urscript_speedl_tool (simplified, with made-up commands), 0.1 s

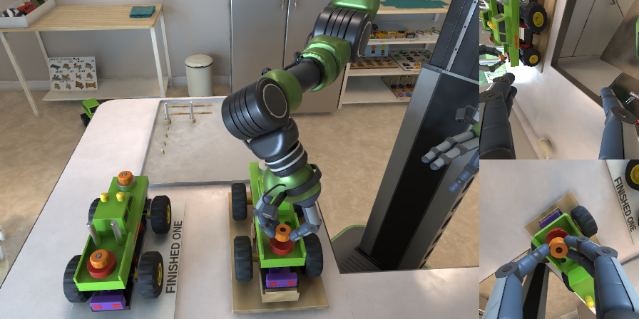R 75 474 392, -4 100 1, -90 -4 44, 21, tips 0 -22 145, 12 16 146, -12 17 146. L 426 468 532, -66 72 -23, 68 69 23, 126, tips 0 75 145, 12 -74 147, -12 -74 147. Base. Camera 1567, 0 63 78, 100 0 0

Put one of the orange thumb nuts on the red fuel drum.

right: speedl(in_tool([0.004, 0.000, 0.001, 0.00, -0.01, 0.13]), a=5)
right: rq_move(244)
right: set_thumb([0.000, 0.035, -0.016])
right: set_index([0.000, -0.027, -0.012])
right: set_middle([0.000, -0.031, -0.010])
left: speedl(in_tool([0.000, 0.000, 0.000, 0.00, 0.00, 0.00]), a=5)
left: rq_move(0)
left: set_thumb([0.000, 0.000, 0.000])
left: set_index([0.000, 0.000, 0.000])
left: set_middle([0.000, 0.000, 0.000])
set_base([0.000, 0.000, 0.00])
